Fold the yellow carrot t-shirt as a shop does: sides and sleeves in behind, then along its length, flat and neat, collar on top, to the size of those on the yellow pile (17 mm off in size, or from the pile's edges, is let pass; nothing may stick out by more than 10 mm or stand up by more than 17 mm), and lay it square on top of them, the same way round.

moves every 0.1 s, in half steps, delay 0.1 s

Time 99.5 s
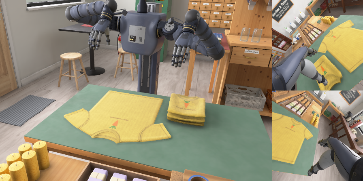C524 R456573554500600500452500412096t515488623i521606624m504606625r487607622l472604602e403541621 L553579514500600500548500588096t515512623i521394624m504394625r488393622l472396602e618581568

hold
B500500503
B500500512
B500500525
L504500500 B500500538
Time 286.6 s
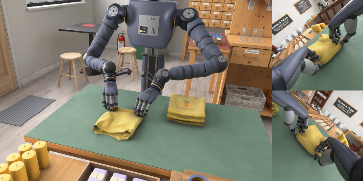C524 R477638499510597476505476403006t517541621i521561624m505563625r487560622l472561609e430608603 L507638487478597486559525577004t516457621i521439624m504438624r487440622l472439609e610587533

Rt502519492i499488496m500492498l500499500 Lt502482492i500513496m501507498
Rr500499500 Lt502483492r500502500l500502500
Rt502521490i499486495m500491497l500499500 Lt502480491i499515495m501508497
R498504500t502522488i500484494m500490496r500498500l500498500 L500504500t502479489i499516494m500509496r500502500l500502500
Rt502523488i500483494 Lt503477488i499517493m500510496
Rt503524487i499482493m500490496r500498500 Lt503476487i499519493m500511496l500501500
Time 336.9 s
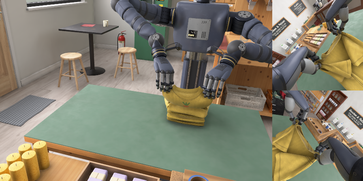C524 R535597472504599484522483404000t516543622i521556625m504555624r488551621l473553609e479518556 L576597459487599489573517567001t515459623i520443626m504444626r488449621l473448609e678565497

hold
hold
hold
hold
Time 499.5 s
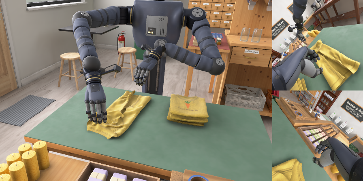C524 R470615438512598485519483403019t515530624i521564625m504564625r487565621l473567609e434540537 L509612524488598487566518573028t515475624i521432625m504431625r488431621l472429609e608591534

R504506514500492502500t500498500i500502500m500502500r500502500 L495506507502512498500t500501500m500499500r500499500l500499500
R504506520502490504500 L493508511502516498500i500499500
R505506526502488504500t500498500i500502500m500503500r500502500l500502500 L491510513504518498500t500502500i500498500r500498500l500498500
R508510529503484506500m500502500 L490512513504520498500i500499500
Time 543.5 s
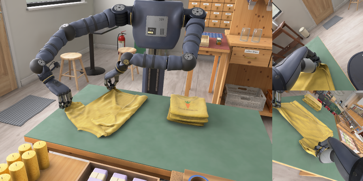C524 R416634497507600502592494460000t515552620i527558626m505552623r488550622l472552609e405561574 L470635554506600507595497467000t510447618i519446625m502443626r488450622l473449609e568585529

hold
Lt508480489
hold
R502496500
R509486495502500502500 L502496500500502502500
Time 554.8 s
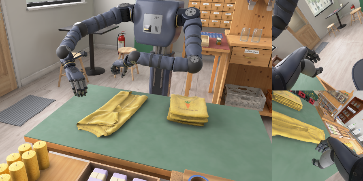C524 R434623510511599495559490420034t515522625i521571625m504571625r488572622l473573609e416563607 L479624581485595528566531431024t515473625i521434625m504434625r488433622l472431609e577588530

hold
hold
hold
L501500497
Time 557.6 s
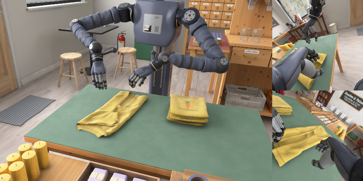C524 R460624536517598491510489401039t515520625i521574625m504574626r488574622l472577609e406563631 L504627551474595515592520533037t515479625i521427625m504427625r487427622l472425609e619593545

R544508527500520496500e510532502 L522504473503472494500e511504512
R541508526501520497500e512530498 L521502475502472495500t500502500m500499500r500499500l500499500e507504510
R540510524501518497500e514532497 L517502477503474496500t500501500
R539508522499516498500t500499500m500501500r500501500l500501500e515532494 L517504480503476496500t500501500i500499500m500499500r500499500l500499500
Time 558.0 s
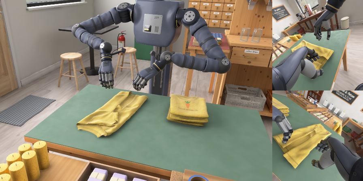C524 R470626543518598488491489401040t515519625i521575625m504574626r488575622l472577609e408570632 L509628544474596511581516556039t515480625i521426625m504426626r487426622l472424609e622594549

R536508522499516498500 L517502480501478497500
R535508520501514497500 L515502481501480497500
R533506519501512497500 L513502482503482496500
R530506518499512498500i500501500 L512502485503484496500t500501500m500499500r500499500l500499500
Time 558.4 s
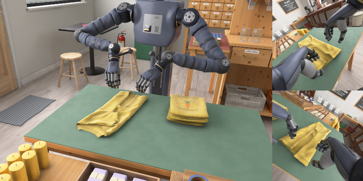C524 R478627548519597485479489403041t515519625i521575625m504575626r488575622l472577609e412577631 L513628539475596508571513569040t515481625i521425625m504425626r487425622l472423609e623596551

R529506516500512500500 L513500486501484497500
R528506515500510500500 L511500487499484498500
R519504510500506500500
hold
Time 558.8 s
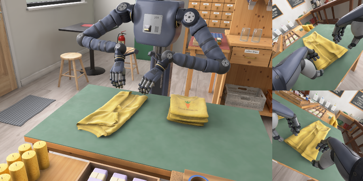C524 R485629551518597483470489405041t515519625i521575625m504575626r488575622l472577609e416584629 L515629536476597506562511578042t514481624i521425625m504425626r487424622l472422609e623597553

L500500500
hold
R500502500t500501500i500499500m500499500r500499500l500499500 L500502500t501498500m500501500r500501500l500501500
R502510499501504502500 L502510499501496497500t501499500i500501500
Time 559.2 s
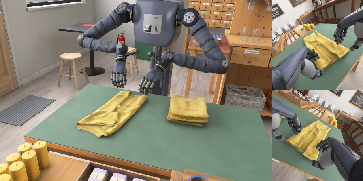C524 R485629552518597483469489405041t515519625i521575625m504575626r488575622l472577609e417584629 L516629536476597505561511578042t514481624i521425625m504425626r487424622l472422609e623597553

R504518500502508504500t500502500r500498500l500498500 L502518499499492494500i500499500r500503500l500502500
R504522500503508505500t500506499i500497500m500498500 L502522499497492495500t500495499i500502500m500502499r500502500
R504520500503508505500t500503500i500497500m500497500r500498500l500498500 L504520498497492495500t500497500i500503500m500503500r500503500l500503500
R503518501503508505500t501507499i500497500r500498500l500498500e515510485 L503518501497492495500t500492499i500504500m500503500
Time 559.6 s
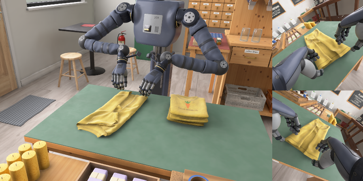C524 R486632552515598484466490407037t515521625i521574625m504574626r488574622l472576609e419587627 L516632535478598504558510581039t515479624i521425625m504426625r487426622l472424609e622599554

R503516501503508505500t500499500i500499500 L501516502497492495500t500501500i500502500
R503512501502504504500 L500514500t500502500
R501512502 L500512500
R500512500 L500510500
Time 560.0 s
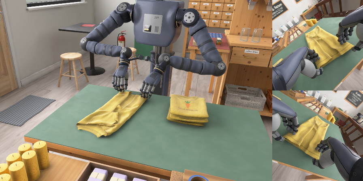C524 R487636552511598485461490408033t515524624i521571625m504571625r488572622l472574609e422589625 L517636535482598501554509583033t515477624i521429625m504429625r487428622l472426609e620601556

R500510500 L500510500
R500508500 L500508500
R500508500 L500508500
R500506500 L500506500
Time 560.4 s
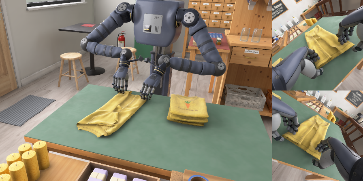C524 R486638552511598485461490408034t515523624i521571625m504571625r488572622l472574609e422590626 L517638535482598501554509583034t515478624i521429625m504429625r487428622l472426609e620602557

hold
L500502500
hold
hold
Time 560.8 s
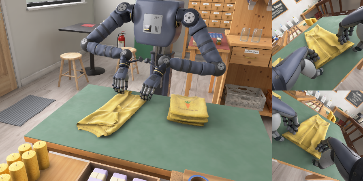C524 R486639552511598485461490408034t515523624i521571625m504571625r488572622l472574609e422590626 L517639535482598501554509583034t515478624i521429625m504429625r487428622l472426609e620602557

hold
R499502498496500502500t500502500i500498500m500499500r500494500l500494500 L500500500496500502500t500498500i500501500m500501500r500506500l500506500
R499502498493500504500t501509498i500495499m500497499 L499500498493500504500t501491498i500505499m500503499
R499502498493500504500t500503500i500498500m500499500 L499500498t500499500i500501500m500501500r500504500l501504500
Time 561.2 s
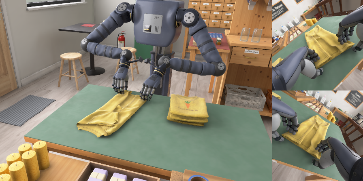C524 R486639552510598484461489408033t515523624i521571625m504571625r488570622l472572609e422591626 L517639535481598500554510583033t515477624i521429625m504429625r487430622l472428609e620602558

R499500498494500501500t501511498i500494499m500496499r500497500l500497500 L498500496496500502500t500490498i500505499m500503499r500502500l501502500
R498500496t500499501i500498500m500497500r499500500l501500500 Lt499501501i500501500m500502500r500500499l501500500
R498500496496500502500t500504499i500497499r500498500l500498500 L496500497496500502500t500497500i500501500m500501500r500502500l500502500
R498500496t501515495i500491498m500495499r500497500l500497500 L498500496t501486496i500508498m500504499r500502500l500503500
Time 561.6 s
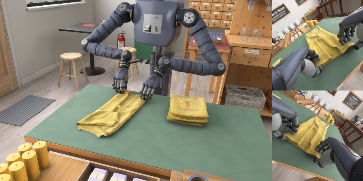C524 R486639551509598480462485409020t516531623i521565625m504567625r488565622l472567609e423591627 L516639534479598497554514583022t515470623i521434624m504432624r487434622l473432609e621602559

R499500498496500502500t503529488i499484495m500492497 L498500496496500502500t503472489i499515496m501508498r500503500
R498500496494500501500t503527488i499485495m500491497r500497500l500497500 L498500496495500503500t503471487i499516495m501510497r500503500l500502500
R498500496495500503500i499488496m501493498r500497500l500497500 L497500499496500505500t502482491i499512496m500508498r500503500l500503500
R499500498495500503500t502515493r500497500l500497500 L499500498496500505500t502484493m500505499r500503500l500503500
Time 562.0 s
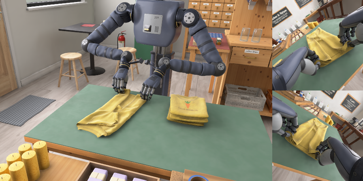C524 R485639550507597476462481410000t516548618i520558623m504559622r488562622l472564609e423592627 L515639534477597494554518582000t516453618i520440623m505441622r487438622l473435609e621603559

R499500498493500504500i500486495m500496499r500497500l500497500 L499500498495500503500t503484492i500515495m500505499r500504500l500504500
Rt502513495i500487496r500496500l500496500 L499500498t503484493m500505499r500504500l500504500
R500500500t502509497i500489497m500497500 Lt502488494i500514495
Rt501505499i500491498r500497500l500497500 Lt501491497i499512497m500503500r500503500l500503500
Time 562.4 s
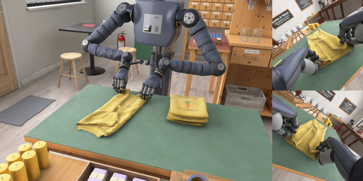C524 R485639550505596473462477410000t516549619i521559624m504557622r488557622l472559609e423593628 L515639533476597491554521582000t517452619i521440624m504443623r487442622l473440609e621603560

Rt500501500i500492498m500499501r500497500l500497500 Lt500496499i499510498m500502500
Rt499497502i499494499m500500501 Lt500497500i499509498r500502500l500502500
Rt499496502i499495499r500498500 Lr500502500l500502500
Rt500499501i499494498l501499500 Lt500494498i499509497m500503500r500502500l500502500
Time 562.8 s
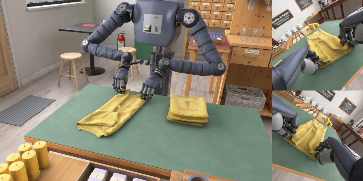C524 R485639550505596473462477410000t516546621i521558625m504556624r488554622l472556609e423593628 L515639533476597491554521582000t516454621i521441625m504444624r487445622l472443609e621603560

Rt501506498i500492497m500497499r500499500l500499500 Lt501488495i499512496m500504499
Rt502511496i500490497m500496499r500499500 Lt502484492i499515494m500505498r500501500l500501500
Rt503521490i499485494m500494498l500499500 Lt503477488i499519492m501507497r500501500l500501500
Rt504525486i498482492m500493497r500499500l500499500 Lt503476487i499520492m501507497
Rt504525486i498481492m501493497r500498500l500498500 Lm501507497r500501500l500501500
Rt505525486m501493497 Lt504476487i500522491m500508497r500501500l500501500
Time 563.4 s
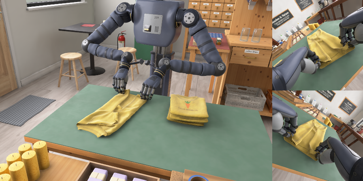C524 R485639550505596473462477410000t515546621i520556625m504554624r488552622l472554609e423593628 L515639533476597491554521582000t515453621i519441626m504445624r487447622l472445609e621603560

Ri502481492m501493497 Lr500501500
Rt506526486i503480492m501492497 Lr500501500l500501500
Rt506526485r500499500l500499500 Lt505475486m501508496r500501500
Ri503480491
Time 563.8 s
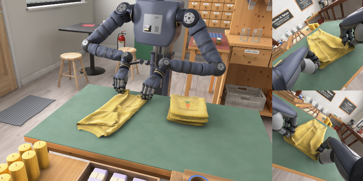C524 R485639550505596473462477410000t513546621i516556625m504554624r488551622l472553609e423593628 L515639533476597491554521582000t514453621i517441626m503446624r487448622l472447609e621603560

Rt506527485i502480491m501492496
Rr500499500l501499500
Rm500492496
R499496498 L499498498
R496488493e495490491 L497490495
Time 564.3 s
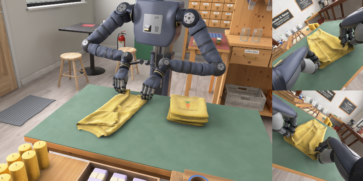C524 R485639550505596473462477410000t517547621i523555625m504553624r487549622l472551609e423593628 L515639533476597491554521582000t514453621i517441626m503446624r487449622l472447609e621603560

R494482489t503526485e493488488 L495482491
R494482489502500499500i496480491e494490489 L494480489
R494480489e495490491 L494480489
R494480489t503526485e495490491 L494480489
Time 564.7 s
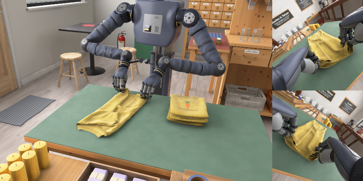C524 R484636548505596474462477410000t517548621i523555626m503550623r487549622l473551609e422591626 L514636531476597491554521582000t514453621i517441626m503446624r487449622l472447609e620602558

R495480491l500499500 L494480489
R494480489502500499500 L494480489
R494482489 L494480489
R494482489 L494480489
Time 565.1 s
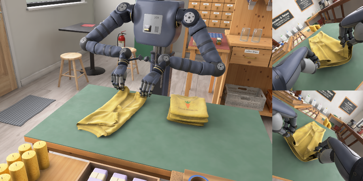C524 R483631546506596474462478410000t517548621i524555626m503550623r487549622l473550609e421588624 L513631529476597491554521582000t514453621i517441626m503446624r487449622l472447609e619602556

R494480489 L494480492e492492484
R495480491502500499500 L495480491
R496484493 L496486493
hold
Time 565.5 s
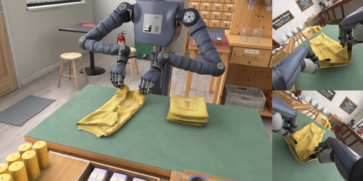C524 R482627543506597475462479410000t517548621i524555626m503550623r487549622l473550609e420586623 L512627527476597491554521582000t514453621i517441626m503446624r487449622l472447609e617600553

hold
hold
hold
R494488492502500499500 L500488491504500498500
R488474486505500497500 L497474481505500497500
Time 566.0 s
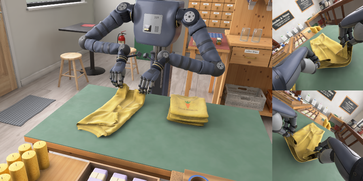C524 R482626543506597475462480410000t517548621i524555626m503550623r487549622l473550609e420586622 L512626527476597491554521582000t514453621i517441626m503446624r487449622l472447609e616600552

R486468482507500496500 L496468475505500497500
R486470482505500497500 L495470478505500497500
R487470484505500497500 L496470480506500495500
R487470484508500498500e491474482 L496470480506500495500
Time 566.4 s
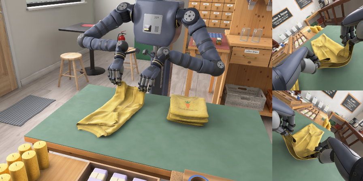C524 R480621540508597479462484409000t517548621i524555626m503550623r487549622l473550609e419582620 L511621523477597495554517582000t514453621i517441626m503446624r487449622l472447609e614598547

R487472484508500498500e492474481 L494470480505500497500
R488472481505500497500e494478485 L494472480505500497500
R489474483e496482488 L494474480
R490474485 L494474480
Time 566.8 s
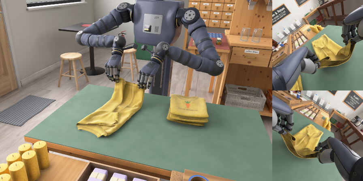C524 R477614536510598484462489408000t517549621i524555626m503550623r487549622l473550609e417577616 L510614518481598500554511583000t514453621i517441626m503446624r487449622l472447609e610595542

R490474485 L493474483
R490476485 L493476483
R492476484 L492476481
R492476484 L493478483
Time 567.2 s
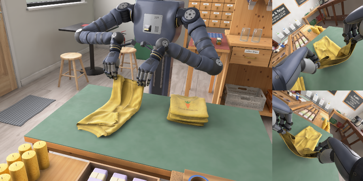C524 R475610533511598484462490408000t517549621i524555626m503550623r487549622l473550609e416574615 L509609515481598500555511583000t514453621i517441626m503446624r487449622l472447609e607593539

R492478484 L493478483
R492478484 L493478486
R492478484 L492478484
R493480486 L493480486
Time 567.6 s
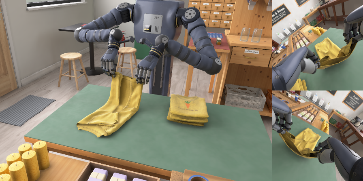C524 R473605530511598484461490408000t517549621i524555626m503550623r487549622l473550609e416571613 L507605511481598500555511583000t514453621i517441626m503446624r487449622l472447609e604591536

R495488491 L495486491
hold
hold
hold
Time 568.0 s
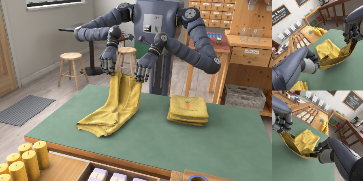C524 R471601527511598484462490408000t517549621i524555626m503550623r487549622l473550609e416570611 L506601508481598500555511583000t514453621i517441626m503446624r487449622l472447609e602590534

B503500500
B514500500
B529500500
R496504493 B540500502
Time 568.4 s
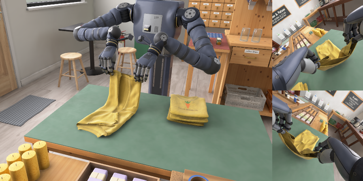C524 R471601526510598484461489408000t517549621i524555626m503550623r487549622l473550609e415570610 L505601507481598499555511583000t514453621i517441626m503446624r487449622l472447609e601590532

B542500502
B535500502
B519500501
hold
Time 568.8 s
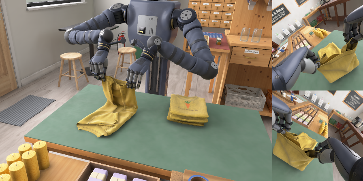C524 R462602509511598485461490408000t517549621i524555626m503550623r487549622l473550609e407570595 L496602490481598500555510583000t514453621i517441626m503446624r487449622l472447609e593590518

hold
hold
hold
hold
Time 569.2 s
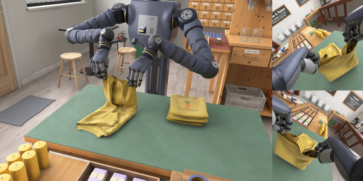C524 R463601510510598484462489408000t517549621i524555626m503550623r487549622l473550609e407570593 L497601491481598499554511583000t514453621i517441626m503446624r487449622l472447609e593590517

hold
hold
hold
hold
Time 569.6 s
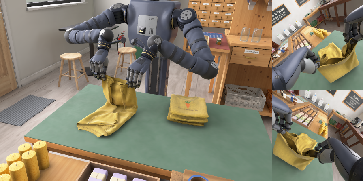C524 R462601509511598484461490408000t517549621i524555626m503550623r487549622l473550609e407570594 L496601491481598500555511583000t514453621i517441626m503446624r487449622l472447609e593590517

hold
hold
hold
hold
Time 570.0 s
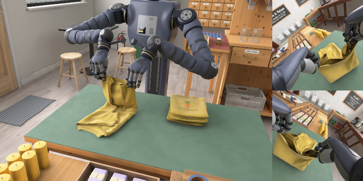C524 R462601509511598484461490408000t517549621i524555626m503550623r487549622l473550609e407570594 L496601491481598500555511583000t514453621i517441626m503446624r487449622l472447609e593590517

hold
hold
R494490489505500497500 L494490489505500497500
R491480478509498495500 L491482478509500495500
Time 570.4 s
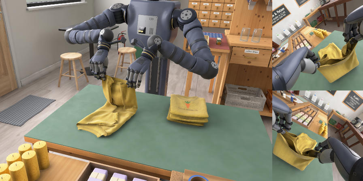C524 R462601509511598485461490408000t517549621i524555626m503550623r487549622l473550609e407570594 L496601490481598500555510583000t514453621i517441626m503446624r487449622l472447609e593590517

R488480473512498496500 L486480473510502493500
R486486473512500496500 L486486473510502493500
R488488473512500496500 L486488473510502493500
R488492473509498495500 L488492473510500493500
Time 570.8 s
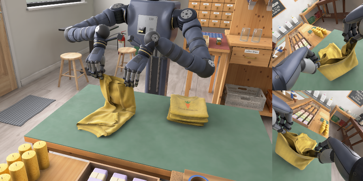C524 R459598504514599493462499408000t517549621i525555626m503550623r487549622l473550609e408567589 L494598485486599508556501583000t514453621i517441626m503446624r487449622l472447609e586587512

R486498473505498497500 L486498473
R485504472 L485504472
R485508472 L485508472
R485512472 L485512472
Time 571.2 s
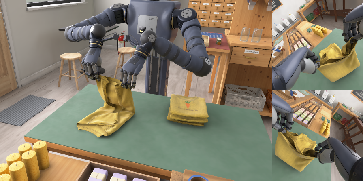C524 R456598498516599497463504407000t517549621i525555626m503550623r487549622l473550609e409565586 L491597479489599511556497583000t514453621i517441626m503446624r487449622l472447609e581584510

R485514472 L485516472
R485516472 L483516473
R486518473 L484516474
R487518475 L485516476
